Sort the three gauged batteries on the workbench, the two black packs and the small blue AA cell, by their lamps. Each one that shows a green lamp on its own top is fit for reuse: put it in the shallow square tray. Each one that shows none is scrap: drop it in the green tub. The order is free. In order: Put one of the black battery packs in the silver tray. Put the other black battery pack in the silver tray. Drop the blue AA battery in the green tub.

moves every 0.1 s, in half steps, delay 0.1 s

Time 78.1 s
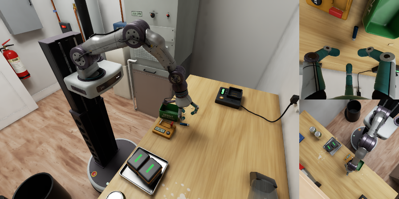C539 R541632377524597492564490576042t500472611i524514611m476514611e487539395

R498508500510520512500
R496508497507518514500
R496508497507518514500
R498508500508520512500
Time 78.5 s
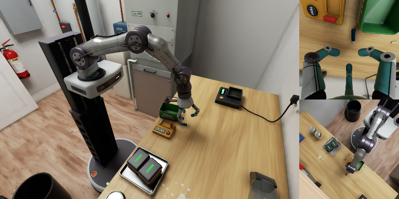C539 R541634377514599495575492566042t500472611i524514611m476514611e489545395

R498508500506518511500
R498506500504514509500
R496504499503510507500
R496502499501506504500
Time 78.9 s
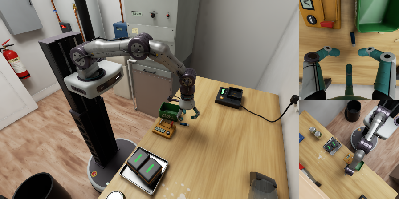C539 R541635377506600498583496556042t500472611i524514611m476514611e490551394

hold
hold
hold
R498510500500502498500
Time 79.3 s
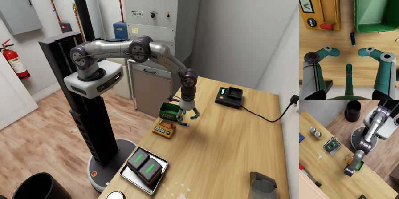C539 R541636377505600498584497555042t500472611i524514611m476514611e490551394

R500522498500506498500
R502540498500510498500
R502550498500512498500
R502554500
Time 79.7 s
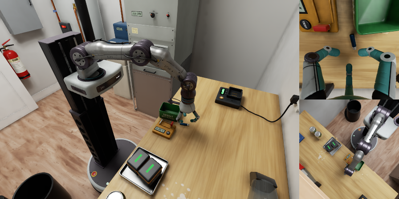C539 R542643377506600498587496550042t500472611i524514611m476514611e491558394

R500550500500506498500
R498540500
R498530498
R498516498
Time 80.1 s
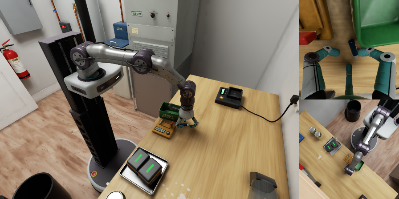C539 R542652377506600498588496547042t500472611i524514611m476514611e491567394

hold
hold
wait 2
R496502499
R496506499
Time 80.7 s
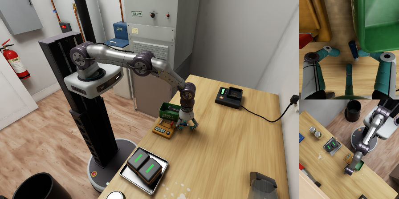C539 R542653377506600498588496547042t500472611i524514611m476514611e491568394

R498510500
R498508500
R498508500
R496508499
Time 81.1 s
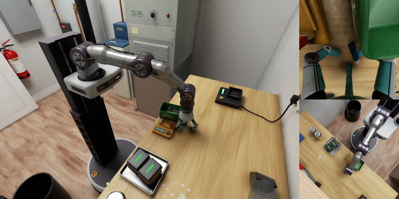C539 R543655377506600498588496547042t500472611i524514611m476514611e491570394

R496498499
hold
hold
hold
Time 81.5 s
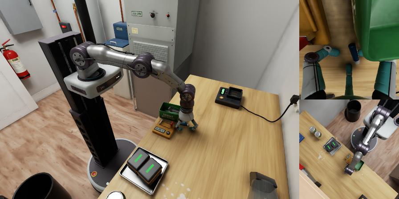C539 R542655377506600498588496547042t500472611i524514611m476514611e491570394

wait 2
R498498502500500498500t500504500i497498500m503498500
R497496504t500505500i496497500m504498500
R495496503t500505500m504498500
Ri496497500m504498500
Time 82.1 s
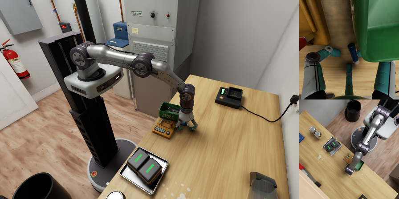C539 R542654378507600498588495547036t500476611i522512611m478513611e491568394

Rt500502500i496497500m504498500
Rt500502500i496497500m504498500
Rt500503500i496497500m504498500
Rt500503500i496497500m504497500
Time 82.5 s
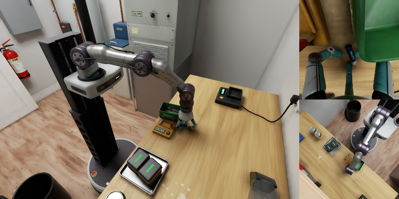C539 R542654378507600498588495547028t500478611i517510611m482510611e491568394

Rt500503500i495497500m504497500
Rt500504500i495497500m504497500
Rt500504500i499500500m501500500
Rt500504500
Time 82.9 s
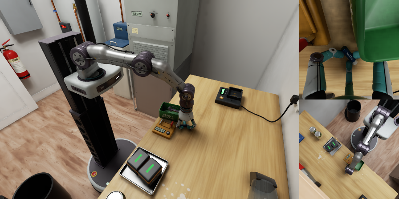C539 R542654378507600498588495547020t500482611i514508612m486508612e491568394

Rt500504500
R498500500t500504500
R498502500t500500499i497498498m502499499
Rt500501498i494496496m505497497
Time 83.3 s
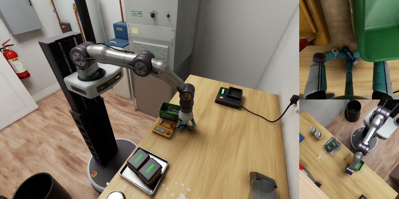C539 R542654378507600498588495547018t500486612i515509612m486508611e491568394

R496504499t500502498i493496496m506497497
R496504499
Rm504498498
hold
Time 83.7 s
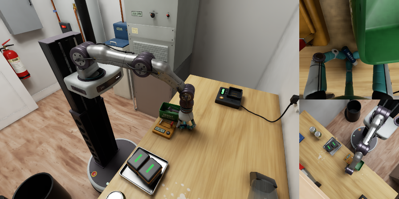C539 R542655378507600498588495547016t500486610i514508611m488507610e491569394

R496502499500498500500
hold
hold
R496488499
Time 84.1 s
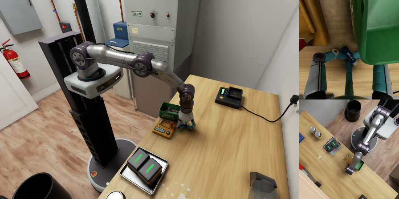C539 R542655378507600498588495548016t500486610i514508611m488507610e491569394

R496474499
R498456500
R496448499
R496444499
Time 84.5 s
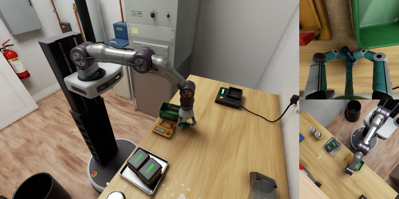C539 R542648378507600498588495548016t500486610i514508611m488507610e491561394

R496444501
R493442505499498496500
R488444510496496489500
R478456518494490480500m503499499
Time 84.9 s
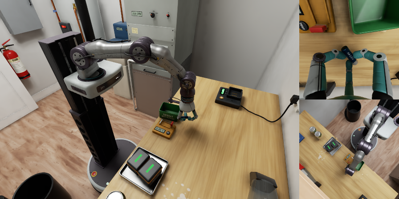C539 R542637379511599497587492549016t500486610i514508611m488507610e490548395

R470468526491486474500
R465476531490484469500
R462478533488484469500
R462480533488482469500
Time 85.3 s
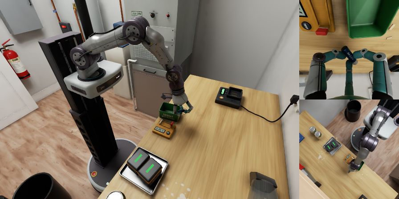C539 R536631385531595491578480559016t500486610i514508611m488507611e485532399

R464480533488482469500
R464482533488484469500
R464486533488484469500m503499498
R467492532488484469500m503500498
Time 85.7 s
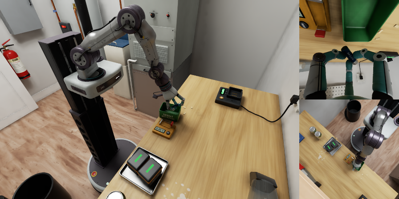C539 R530627392552585488565470570016t500486610i514508611m488507611e482525403

R467498532488484471500m503500498
R469510530489486473500m503500499
R472522527492488478500m503500499
R479530520495492487500m503500499
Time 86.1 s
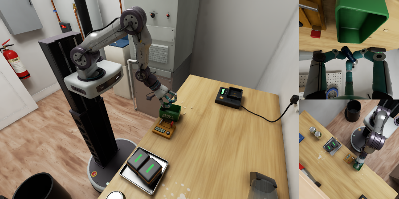C539 R524629398568573488552465578016t500486610i514508611m488507610e485530405

R485530511497496493500m503500499
R493520503m503500499
R496508499m503500499
Rm503500498
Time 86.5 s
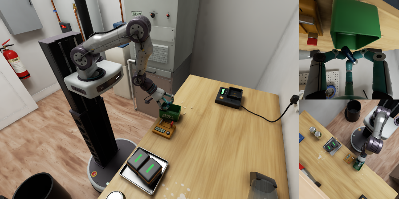C539 R523633400570571488549465580016t500486610i514508611m488507611e488536406

Rm503500498
Rm503500498
Rt500501499i497498498m502500499
R498496498t500500501i499500500m500500501
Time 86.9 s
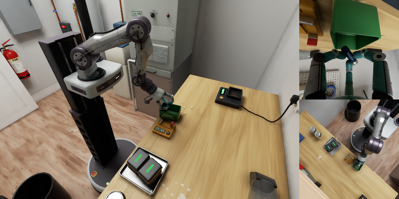C539 R523633400570571488549465580016t500486610i514508611m488507610e488536406

Rt500498500i502501500m498501500
R498496498t500495500i503502500m496502500
R498494500t500488500i509505499m490506500
R498492500t500483503i519511506m480511507
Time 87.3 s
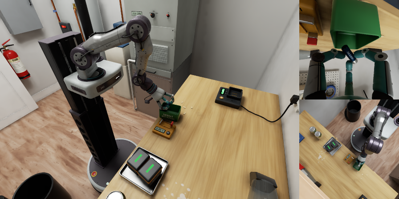C539 R523632400570571488549465580025t500481611i518510612m484509610e488535406

R496486497t500483507i515509507m483510508
R496478497t500488507
R494464499
R490450500
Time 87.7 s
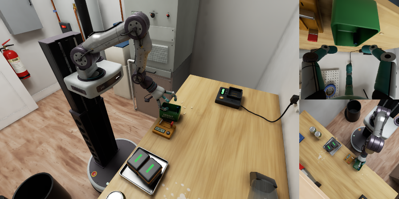C539 R523627400570571488549465580061t500463618i533519618m467519618e486531406

R484438501t500499500
R477432501
R475430501
R478434499
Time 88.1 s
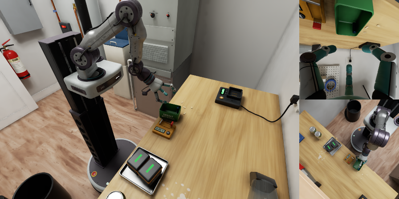C539 R519615400570571488549465580062t500463618i533519618m467519618e477518407

R486444499
R494456499
R498472498
R498486498
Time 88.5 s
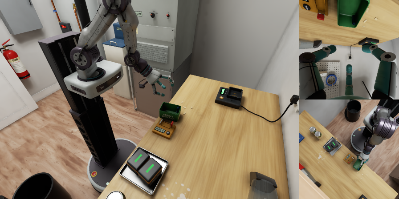C539 R517606401570571488549465580062t500462618i533519618m467519618e469509409

hold
hold
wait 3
R501500496
hold
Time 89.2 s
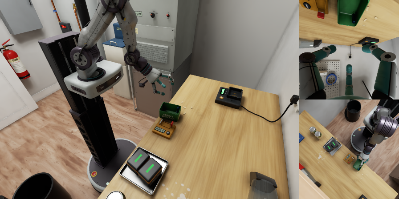C539 R518605401570571488549465580062t500462618i533519618m467519618e468509409

hold
hold
hold
hold
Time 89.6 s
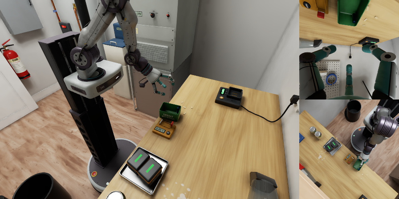C539 R518606400570571488549465580062t500462618i533519618m467519618e468509409

hold
hold
hold
hold
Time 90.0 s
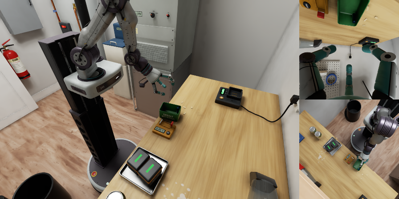C539 R518606400570571488549465580062t500462618i533519618m467519618e468509409

done
